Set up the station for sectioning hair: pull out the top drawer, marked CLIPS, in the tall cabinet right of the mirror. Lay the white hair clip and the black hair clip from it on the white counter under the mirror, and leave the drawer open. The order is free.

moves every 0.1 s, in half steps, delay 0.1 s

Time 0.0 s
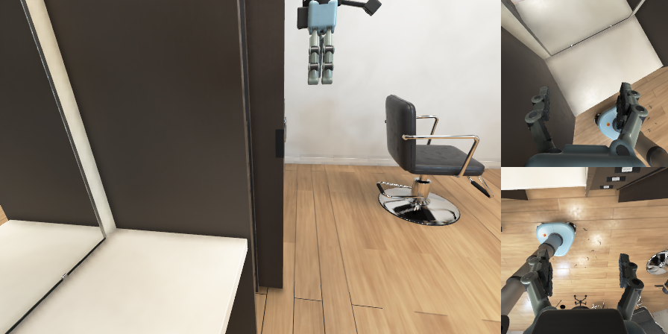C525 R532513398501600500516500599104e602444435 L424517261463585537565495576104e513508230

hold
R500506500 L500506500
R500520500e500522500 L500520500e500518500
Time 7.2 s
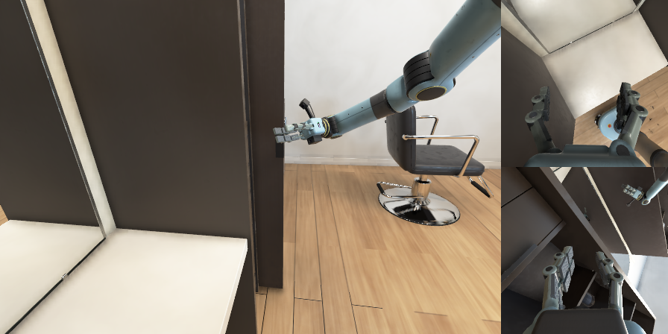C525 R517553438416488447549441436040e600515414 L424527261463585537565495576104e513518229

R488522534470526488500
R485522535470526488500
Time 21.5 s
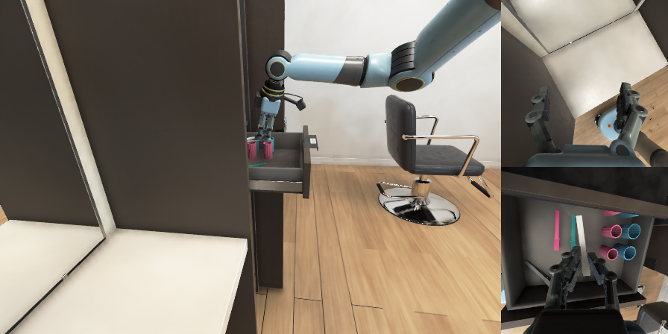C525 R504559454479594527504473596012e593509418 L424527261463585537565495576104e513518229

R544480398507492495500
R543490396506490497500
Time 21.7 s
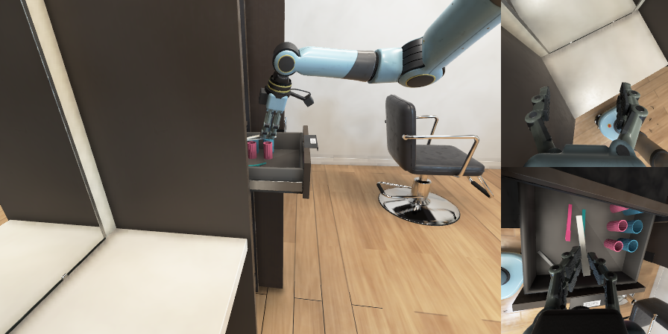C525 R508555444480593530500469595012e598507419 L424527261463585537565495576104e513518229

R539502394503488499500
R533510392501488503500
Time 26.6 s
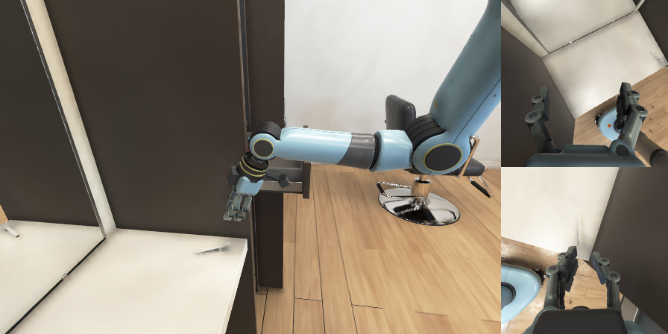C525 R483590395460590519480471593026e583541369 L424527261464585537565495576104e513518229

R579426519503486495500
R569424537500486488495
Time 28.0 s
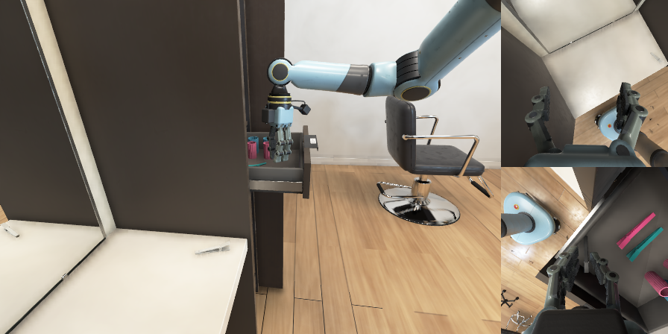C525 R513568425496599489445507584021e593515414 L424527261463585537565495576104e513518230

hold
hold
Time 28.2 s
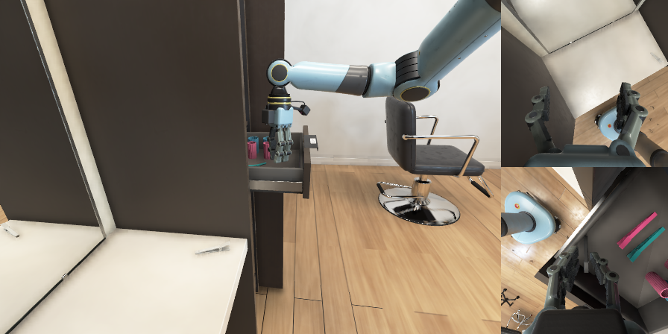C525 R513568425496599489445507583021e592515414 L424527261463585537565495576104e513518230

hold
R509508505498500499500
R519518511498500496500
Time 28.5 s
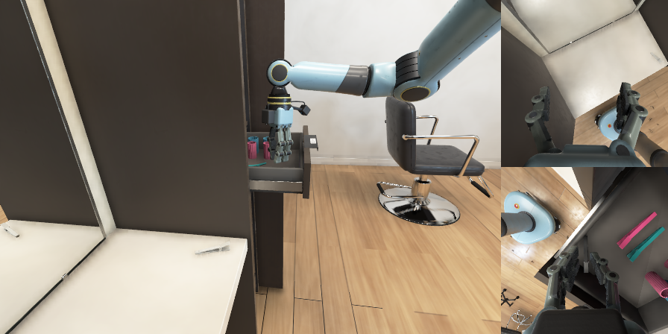C525 R513568425496599489445507583021e592515413 L424527261463585537565495576104e513518230

R526532515496502495500
R526542515495502497500
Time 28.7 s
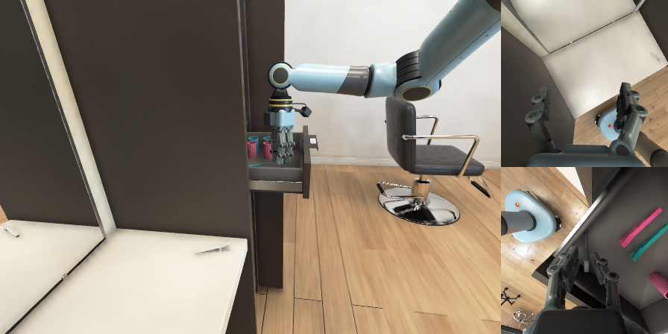C525 R515570426498599488446509583021e593515414 L424527261463585537565495576104e513518230

R518550508495502497500
R510552503497500498500
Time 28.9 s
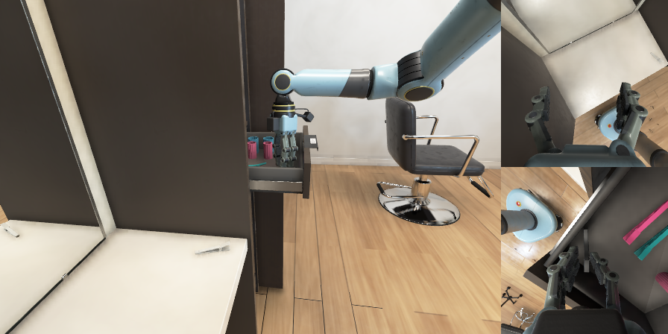C525 R518577428499599485447512584021e594516413 L424527261463585537565495576104e513518230

R502548501498500499500
R500542500498500499500
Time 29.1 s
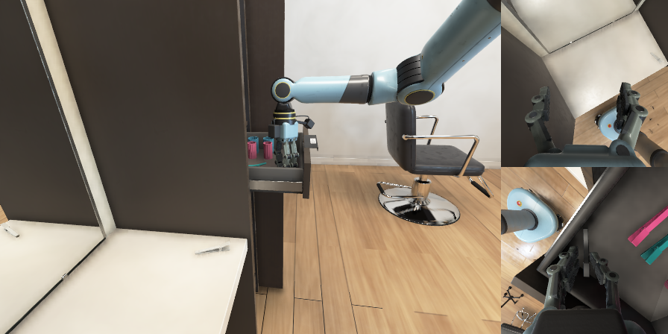C525 R519581428500599484446513583021e594517412 L424527261463585537565495576104e513518229

R500530500
R500522500
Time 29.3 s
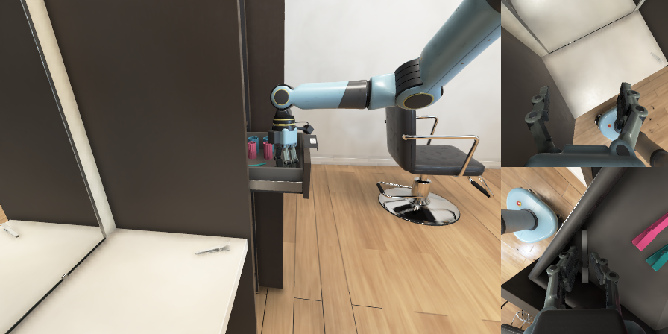C525 R518585428500599483447514583021e592519410 L424527261463585537565495576104e513518229

hold
hold
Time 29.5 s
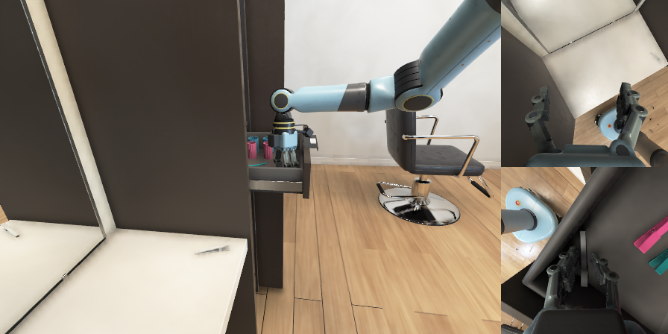C525 R518587428500599484447514583021e592520409 L424527261463585537565495576104e513518230

hold
R501500498501500498479
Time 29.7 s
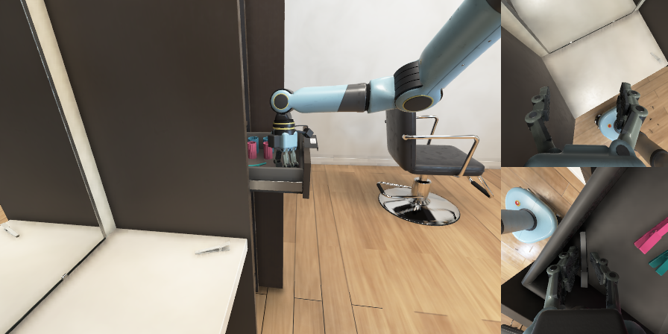C525 R518587428500599484447514583021e591520409 L424527261463585537565495576104e513518230

hold
hold
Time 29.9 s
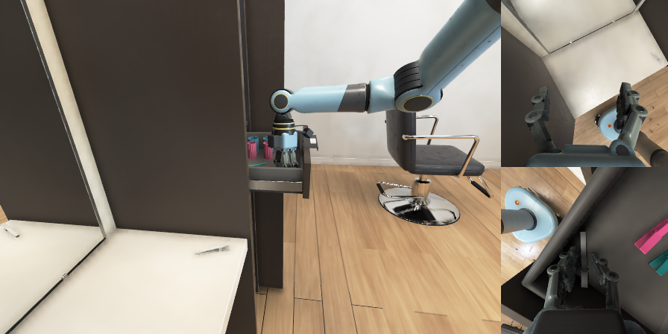C525 R518587428501599484447514583016e591520409 L424527261463585537565495576104e513518230

hold
hold
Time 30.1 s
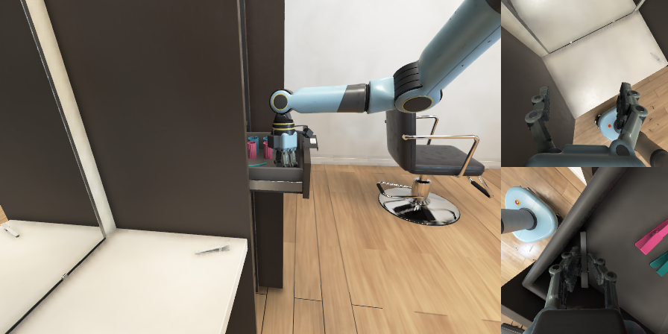C525 R518587428501599484447514583011e591520408 L424527261463585537565495576104e513518230

hold
hold
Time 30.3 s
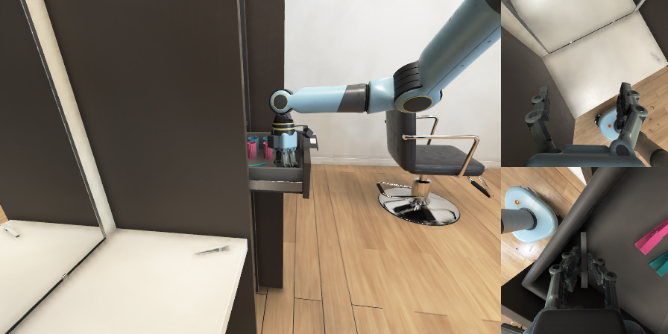C525 R518587428501599484447514583010e591520408 L424527261463585537565495576104e513518230

hold
R502480501498502503500
R503458502497502505500
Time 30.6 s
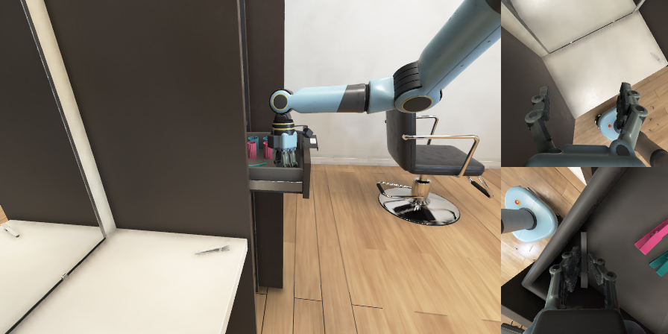C525 R518587428501599484447514583009e591520408 L424527261463585537565495576104e513518229

R502434505498504508500
R497420505499508511500
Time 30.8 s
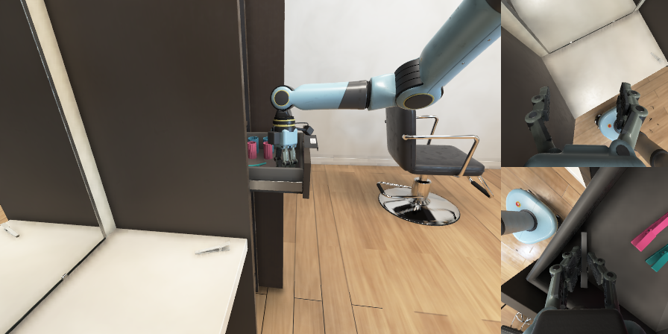C525 R518582428498599483447513584009e595516413 L424527261463585537565495576104e513518229

R486404501507516513500
R475398488514524515500
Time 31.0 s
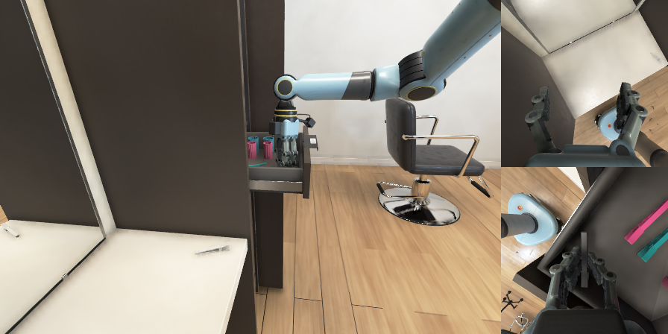C525 R518575429494599484448511585009e597513415 L424527261463585537565495576104e513518230

R470414455518528517500
R473438425516530521500
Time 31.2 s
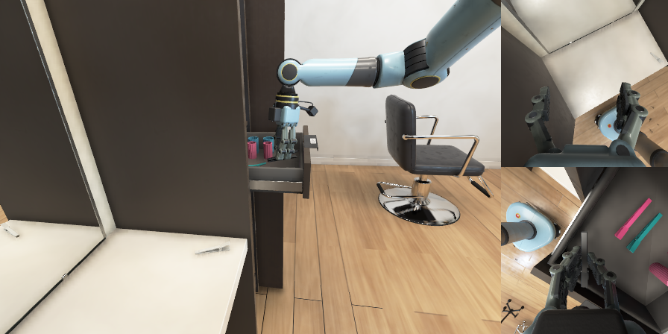C525 R515565428488599490455504589009e600507420 L424527261463585537565495576104e513518230

R473474405511530522500
R474504400506532522500
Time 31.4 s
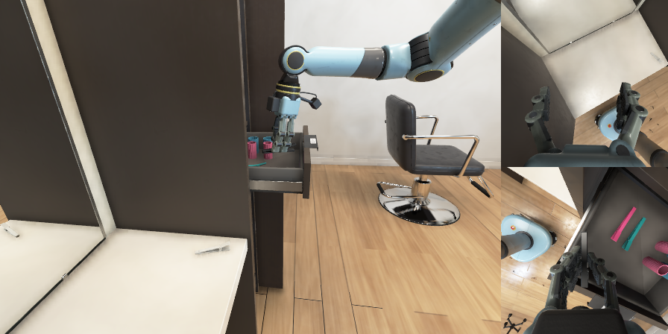C525 R512559421481598498464495593009e602505421 L424527261463585537565495576104e513518229

R472526408500534521500
R466532421497534521500
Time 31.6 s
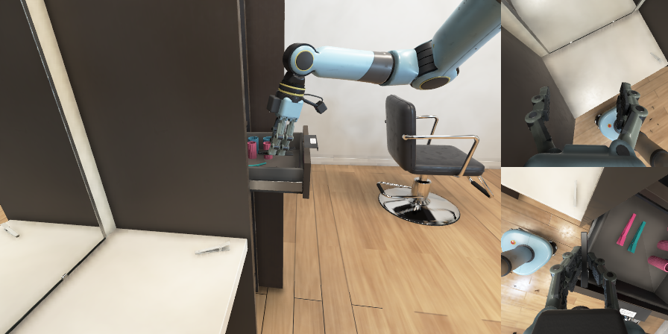C525 R510559412474596503475490596009e603512416 L424527261463585537565495576104e513518229

R462538433495534520500
R456544440495536518500
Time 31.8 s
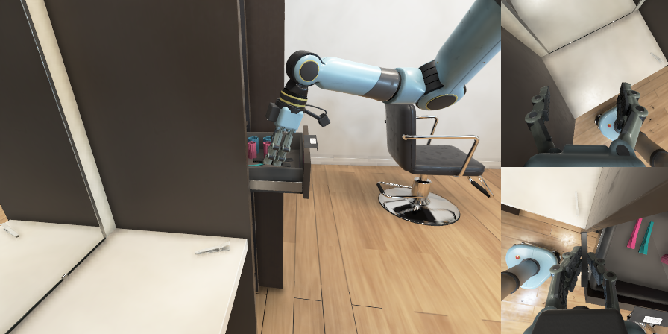C525 R506562403467594506488490599009e603522406 L424527261463585537565495576104e513518230

R448552445492536514500
R439560449489536512500
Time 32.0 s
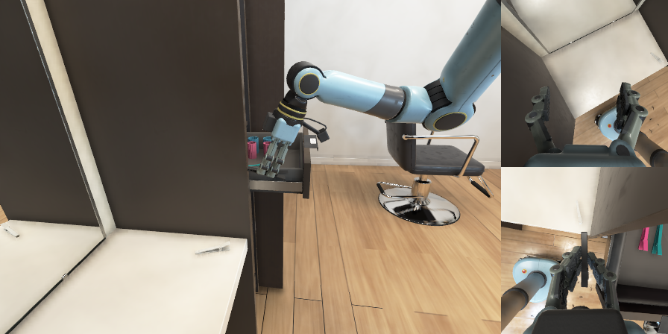C525 R501568396462592509504492600009e599535388 L424527261463585537565495576104e513518230

R431568452486536508500
R425572453484536505500
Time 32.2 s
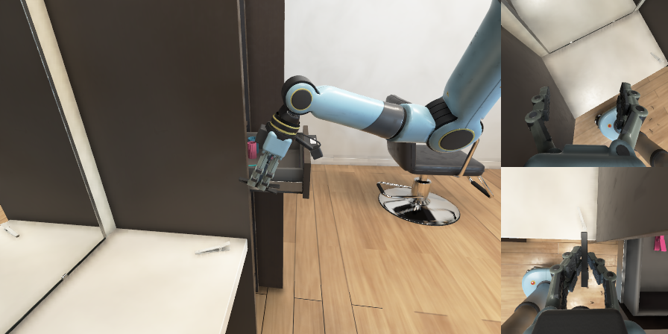C525 R496572392460591510514495599009e596537382 L424527261463585537565495576104e513518230

R425572453483534502500
R429570455482534499500
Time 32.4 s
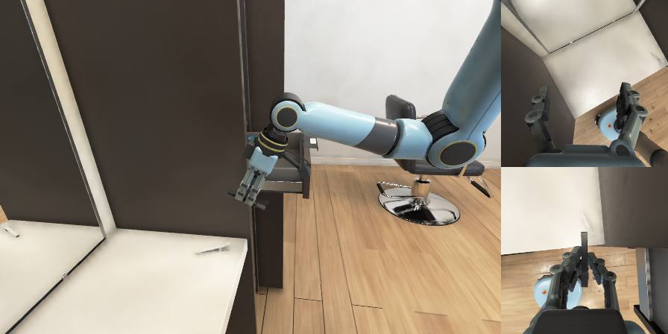C525 R489580388460591510527501596009e589541372 L424527261463585537565495576104e513518230

R434566458481534496500
R439564458481534494500
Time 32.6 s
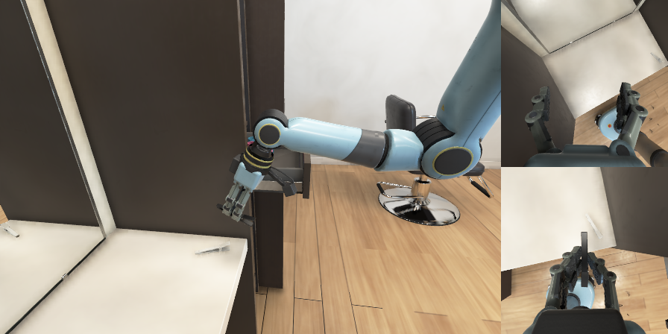C525 R481587383461592509538507592009e581541364 L424527261463585537565495576104e513518230

R445564460479534493500
R452564464480534491500
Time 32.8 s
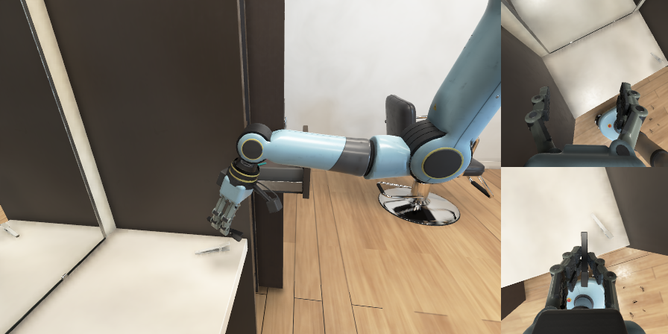C525 R475594379464593508549512586009e573540360 L424527261463585537565495576104e513518230

R460568468479532488500
R468570475480532486500
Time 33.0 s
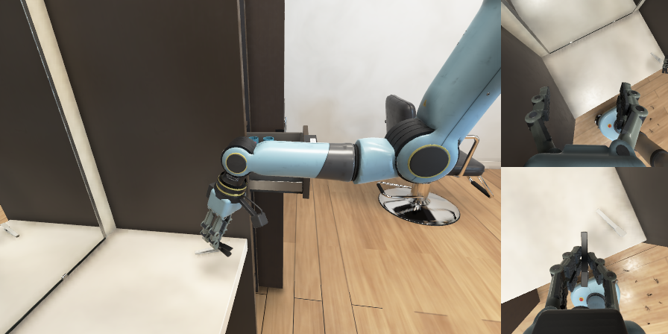C525 R470601375468595505560516579009e565538357 L424527261463585537565495576104e513518230

R479568484480530486500
R489562491484528488500
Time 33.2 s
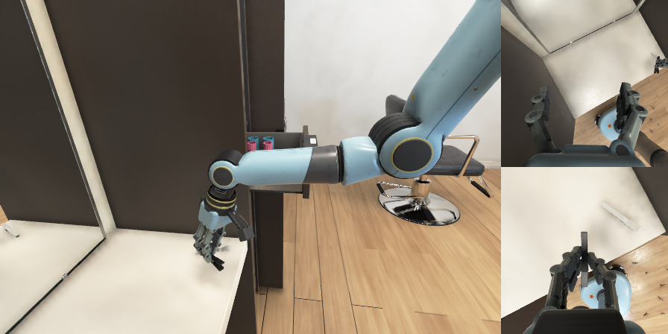C525 R466608372473596502569518570009e557535357 L424527261463585537565495576104e513518230

R497558498488522493500
R501552503493514496500
